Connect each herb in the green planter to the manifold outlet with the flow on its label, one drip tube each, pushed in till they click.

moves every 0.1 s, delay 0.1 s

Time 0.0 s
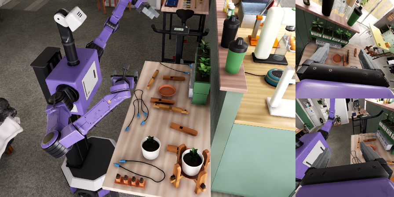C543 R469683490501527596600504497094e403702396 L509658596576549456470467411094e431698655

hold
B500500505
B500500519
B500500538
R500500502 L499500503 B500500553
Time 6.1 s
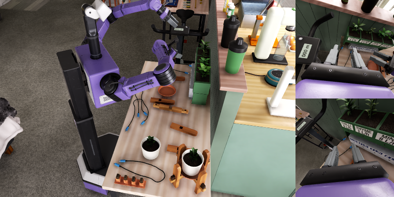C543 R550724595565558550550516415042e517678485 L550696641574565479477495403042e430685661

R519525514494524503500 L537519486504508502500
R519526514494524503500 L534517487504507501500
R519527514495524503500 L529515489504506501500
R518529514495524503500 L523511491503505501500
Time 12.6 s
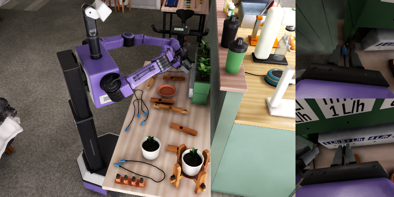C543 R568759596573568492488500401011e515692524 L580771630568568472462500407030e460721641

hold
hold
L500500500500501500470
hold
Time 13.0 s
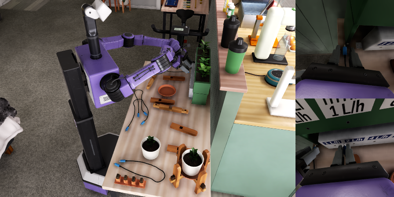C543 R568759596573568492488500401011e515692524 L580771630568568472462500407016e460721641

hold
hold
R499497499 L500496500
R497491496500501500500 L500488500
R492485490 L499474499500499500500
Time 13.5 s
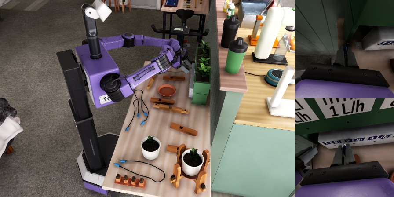C543 R567759596573568492488500401011e515691523 L580771631568568472461500408011e460721641

R485481482500502500500 L497460498500498500500
R477482474500503500500 L491450494500496500500
R470486466500504501500 L483447488500493500500
R466491460500504501500 L473452481500490500500
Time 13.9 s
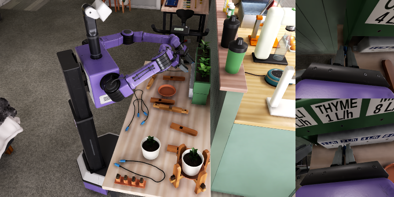C543 R563754590573568490486500401011e515684517 L579758629568568474464500407011e457712646

R465495456499504501500 L462462474500488501500
R475503459499503500500 L462467471500488501500
R493514466499503500500 L472464472500490501500
R509525477 L490471477499492500500
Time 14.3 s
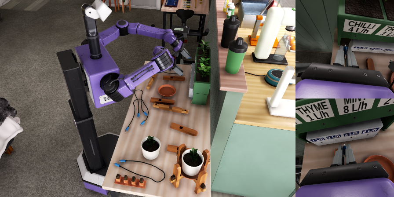C543 R553752577572568488483500401011e516679508 L568745621571568483476501403011e448698654

R519533485 L510491484
R521531492 L522509489
R519522495 L524515494
R514511497 L518511496500500500500
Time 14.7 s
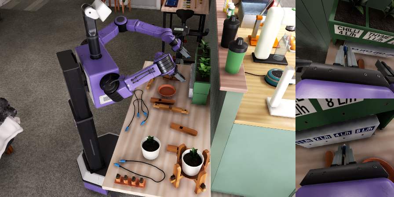C543 R558762572572568486481500402011e519684506 L571741616572568486482500402011e452698649

R508504498 L511505498
L505502499
hold
hold
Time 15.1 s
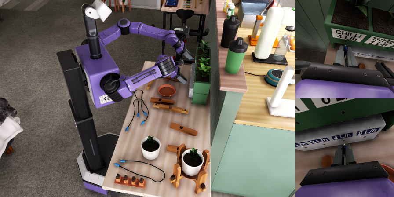C543 R561764572572568486481500402011e519685506 L574744615572568486481500402011e455699647

hold
hold
R503501499500500497500
R506501499499499495500
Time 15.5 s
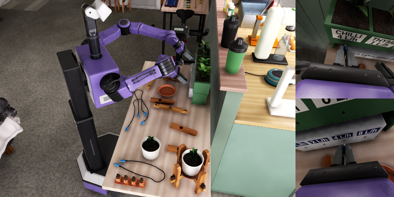C543 R561764572572568486481500402011e519685506 L574744615572568486481500402011e455699647

R509501499499499495500
R510500498
R511500498500500498500
R511500497
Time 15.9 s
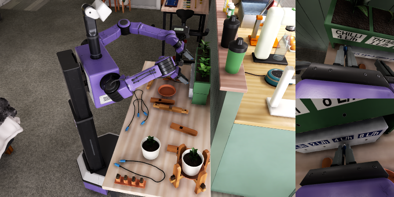C543 R564764571575565486482500402011e519686507 L574744616572568486481500402011e455699647

R511501497
R513501496500501498500
R515502497
R516503496500501497500
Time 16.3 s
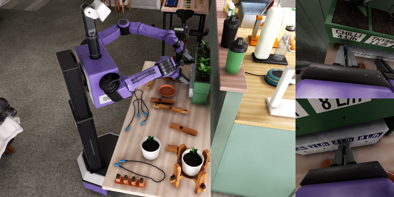C543 R565764571575565486482500402011e520686506 L574743616572568486482500402011e455699647

R518503496
R519503496
R519503495500501497500 L504502498
R520504494
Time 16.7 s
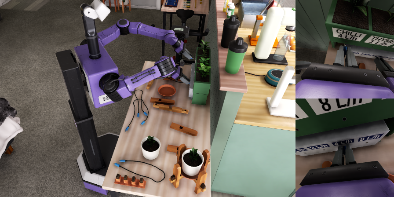C543 R566764571576564486482500402011e520687506 L573743616572568486482500402011e455699647

R522504494500501496500
R523504493
R524504493
R523504493
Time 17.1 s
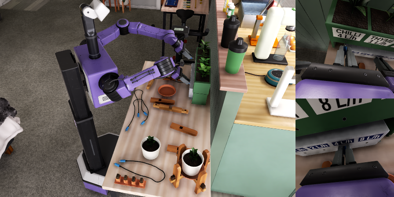C543 R566764571576563486482500402011e520687506 L573743616572568486482500402011e455699647

R519503495500501498500
R515503496500501499500
R511502497
R506501498500500500500
R503501499500500501500
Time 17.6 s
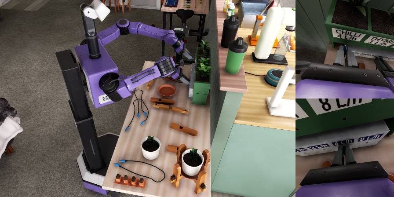C543 R566764571576563486482500402011e520687506 L574743615572568486481500402011e455699647

R500500500 L502502500
hold
R500500500 L500501501
R500500500 L500500501
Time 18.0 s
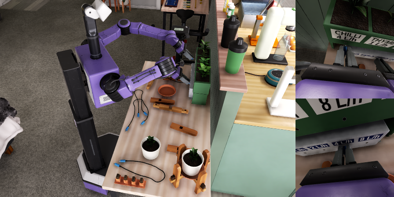C543 R566764571576563486482500402011e520686507 L575744615572568486481500402011e455699647

R500500500500500501500 L500500501
hold
hold
R499500501
R498500501
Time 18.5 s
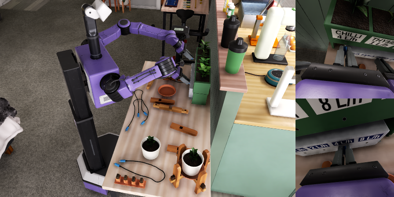C543 R566764571576563486482500402011e519686507 L574744616572568486481500402011e455699647

hold
hold
R498500500500500501513 L500500499
hold
hold
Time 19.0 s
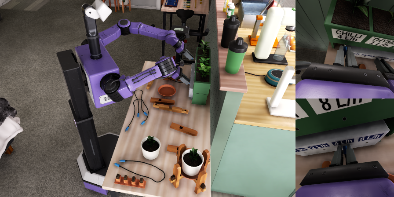C543 R566764571576564486482500402024e519686507 L574744616572568486481500402011e455699647

hold
R499499500
R493494501 L502499499
R487487503 L505499499500499500500
R478476504 L507499499
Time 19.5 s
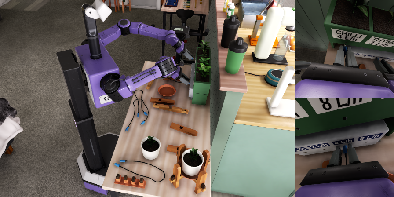C543 R565763571575564486482500402024e519685507 L575744615572568486482500402011e455699646

R473465506 L508499498
R468455506 L508499498
R467449506500500501518 L507499498
R468447506 L508500498500500498500
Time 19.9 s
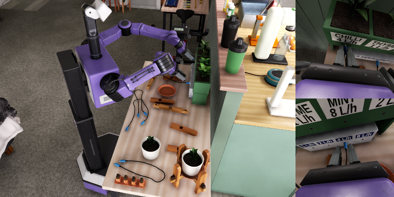C543 R556752573576564486482500402024e515677506 L577744615571569487482500402011e457700644

R471451505 L510501497
R477460504500500500500 L512501497500500497500
R484471503 L513501497500500497500
R492484501 L514501496500501496500
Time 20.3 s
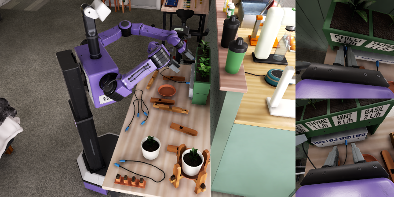C543 R546736575575564487482500402042e510669504 L578744615572568487482500402011e458701642

L516502496
L516502495
L515502495
R504502498 L516502495500500496500
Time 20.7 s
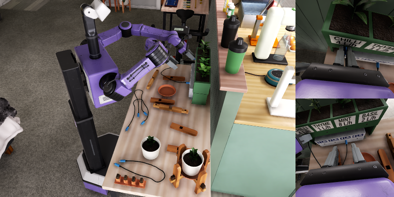C543 R543733575576564486482500402042e509667504 L579744614572568487482500402011e459701641

L517502495
R506503498 L517502495500501496500
hold
L513502496500500497500
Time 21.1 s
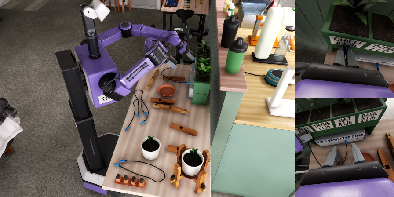C543 R543733575576564486482500402042e509667504 L579744614573567487482500402011e459702641

L509501497500500498500
L505501498500500499500
L502500499500500500500
R503502500 L499500501
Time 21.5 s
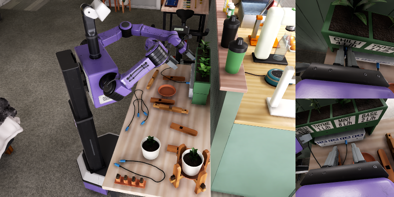C543 R544733575575564486482500402042e509667504 L579744614573568487482501402011e459701642

R501501500 L497500501500500501500
L497500500
R499500501 L497500501
L497500501
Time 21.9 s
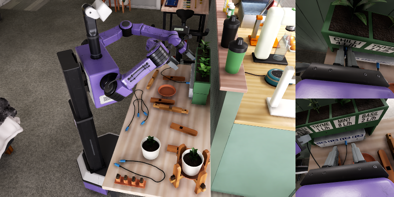C543 R545734574575564486482500402042e509668504 L579744614573568487482501402011e458700643

hold
L496500502500499501500
L496500502
L496500502
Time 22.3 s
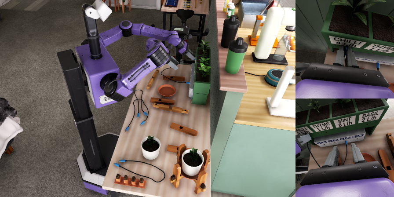C543 R545734575575565486482500402042e509668504 L579744614573568487482500402011e458700643

hold
L496500502500500501500
hold
R499499500 L496500502
R499499499 L496500501
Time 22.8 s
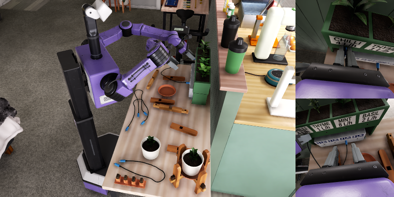C543 R545734575575565486482500402042e509668505 L579744614573567487482500402011e458700643

hold
hold
L498499501500500500500
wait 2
L498499501
